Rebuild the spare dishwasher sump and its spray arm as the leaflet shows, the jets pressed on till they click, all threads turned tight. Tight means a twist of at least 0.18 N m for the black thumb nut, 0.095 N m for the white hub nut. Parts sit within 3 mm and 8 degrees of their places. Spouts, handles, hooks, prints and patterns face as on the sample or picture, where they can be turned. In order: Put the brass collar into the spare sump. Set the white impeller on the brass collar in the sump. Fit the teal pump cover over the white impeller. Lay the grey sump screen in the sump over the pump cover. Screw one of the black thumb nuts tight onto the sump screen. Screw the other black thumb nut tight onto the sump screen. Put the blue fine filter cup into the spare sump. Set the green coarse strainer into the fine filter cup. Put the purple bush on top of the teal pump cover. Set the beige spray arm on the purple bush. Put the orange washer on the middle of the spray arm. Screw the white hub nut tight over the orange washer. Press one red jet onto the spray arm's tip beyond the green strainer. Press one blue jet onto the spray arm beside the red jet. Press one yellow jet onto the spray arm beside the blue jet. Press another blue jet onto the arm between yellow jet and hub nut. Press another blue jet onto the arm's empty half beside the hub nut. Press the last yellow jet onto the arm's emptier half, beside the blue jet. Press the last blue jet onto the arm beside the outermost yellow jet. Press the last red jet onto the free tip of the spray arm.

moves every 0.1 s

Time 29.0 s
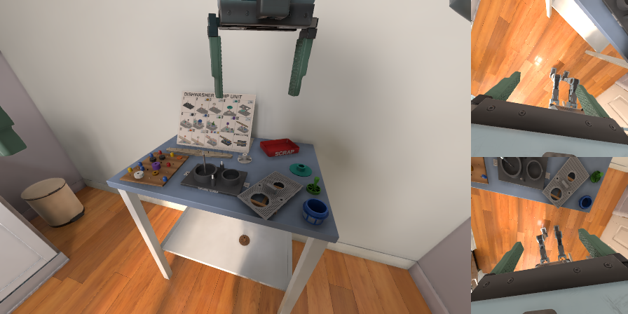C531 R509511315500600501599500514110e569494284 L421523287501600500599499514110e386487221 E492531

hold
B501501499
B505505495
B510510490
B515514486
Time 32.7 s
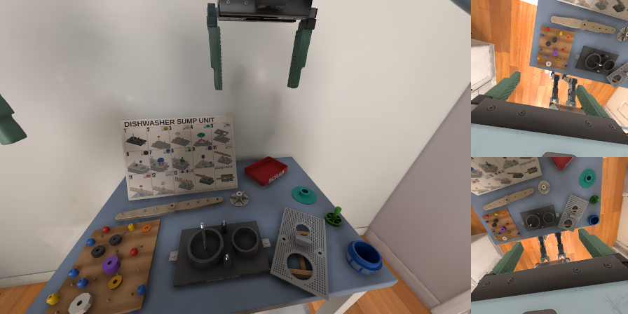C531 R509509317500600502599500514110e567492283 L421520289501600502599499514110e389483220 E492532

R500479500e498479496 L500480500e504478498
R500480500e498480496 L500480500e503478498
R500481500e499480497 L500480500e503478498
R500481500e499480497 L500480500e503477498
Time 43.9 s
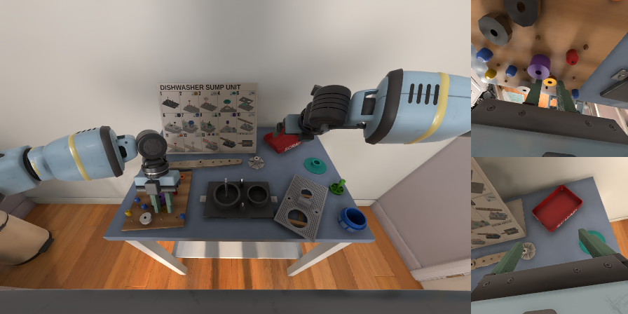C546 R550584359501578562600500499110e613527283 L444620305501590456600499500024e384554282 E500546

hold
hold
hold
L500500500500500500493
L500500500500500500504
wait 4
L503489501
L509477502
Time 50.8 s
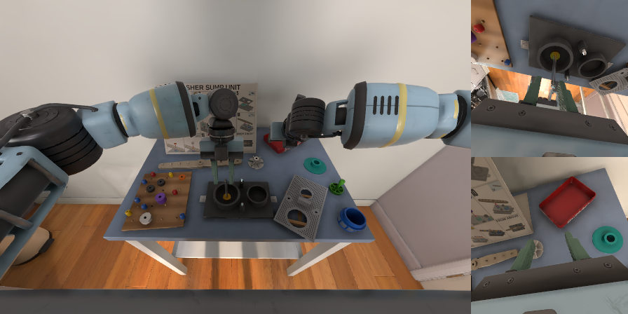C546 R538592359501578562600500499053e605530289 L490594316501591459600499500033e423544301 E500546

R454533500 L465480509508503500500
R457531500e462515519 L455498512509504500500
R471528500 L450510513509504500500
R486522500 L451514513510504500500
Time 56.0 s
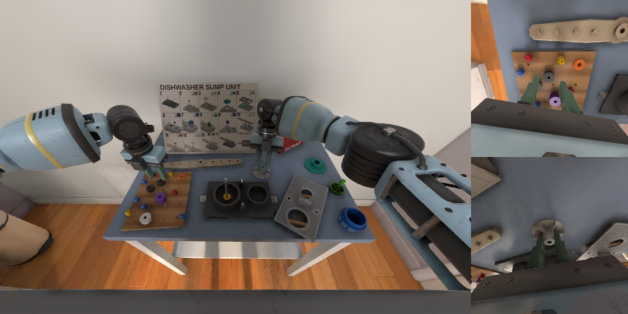C546 R526616346493592460599500483020e567553301 L433611331500600500599500483039e378547277 E500546

R500500500500500500493
R500500500500500500504
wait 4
R497487498500499500500
R492473494500498500500
R482464485500496500500
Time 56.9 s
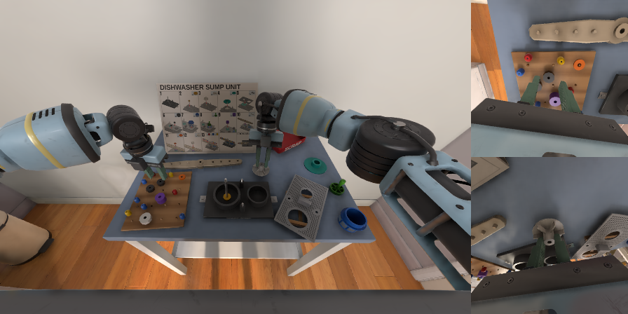C546 R525610345494592461599500484020e568550301 L433610331500600500599500483039e378547277 E500546

R473463475500494500500e504477500
R468463471500494500500e500476500
R467465470499494500500
R466468469499494500500
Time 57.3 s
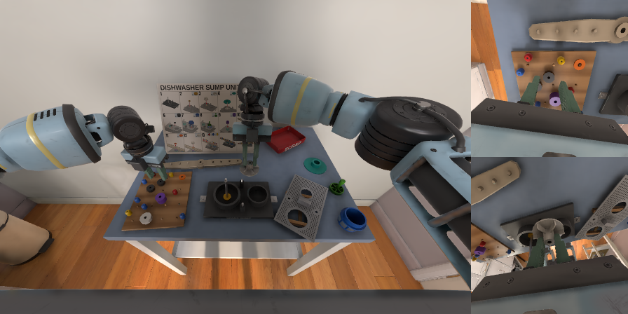C546 R512595333498592460600499493020e568541301 L433611332500600500599500483039e378547278 E500546

R465467470500493500500
R465472469500493500500
R466481469499494500500
R476495478499496501500
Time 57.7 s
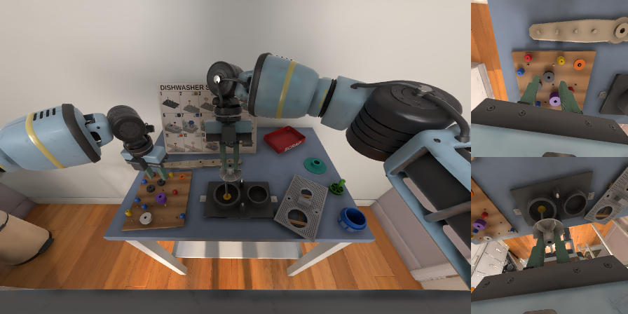C546 R497583320502592460600499503020e561535301 L433611332500600500599500483039e378547278 E500546

R487507488500497501500
R496509496 L500500500
R499504499500500500500
hold
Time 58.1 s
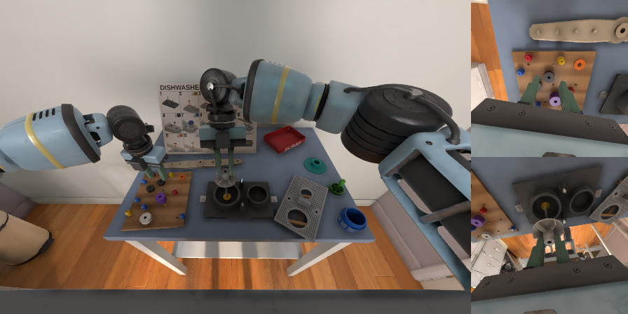C546 R493586317503592460600500505020e559536301 L433611331500600500599500483039e378547277 E500546

hold
hold
R501502500500501500500
R501504500500502500500
R500504500
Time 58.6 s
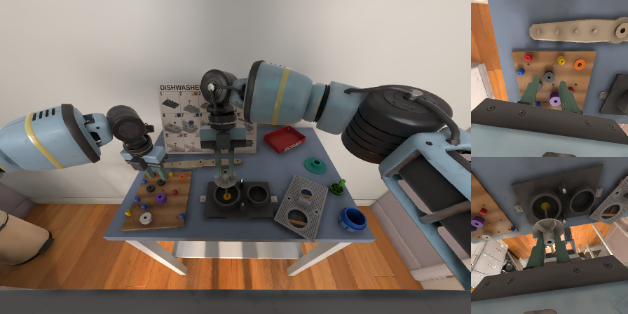C546 R494586317502592460600500504020e560537301 L433611331500600500599500483039e378547277 E500546

R500504500
R500504500
R500504500
hold
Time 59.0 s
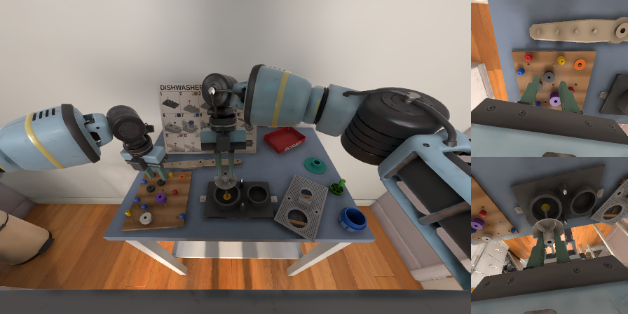C546 R493588317502592460600500504020e560537301 L433611331500600500599500483039e378547277 E500546

hold
hold
R499502500500500497500
R498504500500500495500
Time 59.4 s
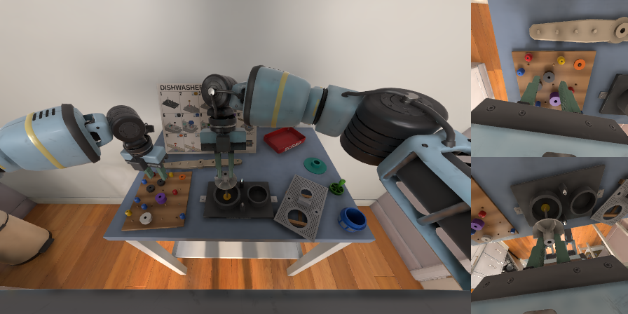C546 R493589317503592460600498504020e559538301 L433611331500600500599500483039e378547277 E500546

R498506500500500496500
R499507500
R500508500500500502500
R500510500500500504500e509503500
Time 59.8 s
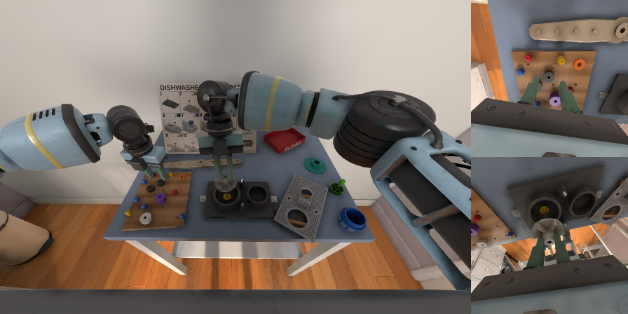C546 R493591317507591460600494504020e557539301 L433611331500600500599500483039e378547277 E500546

R500514500
R500519500500500502500
R500525500
R500527500
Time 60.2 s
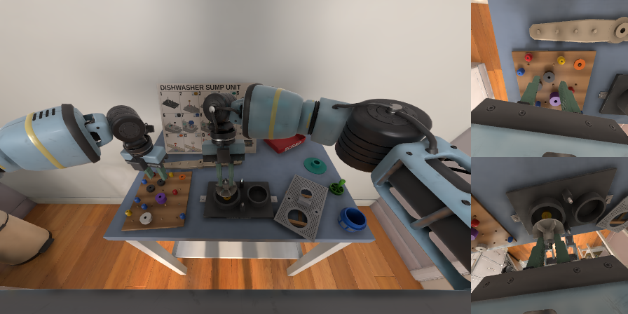C546 R493600317503592460600499504020e559543302 L433611331500600500599500483039e378547277 E500546

R501528500
R500525500500500501500
R500519500
R500512500
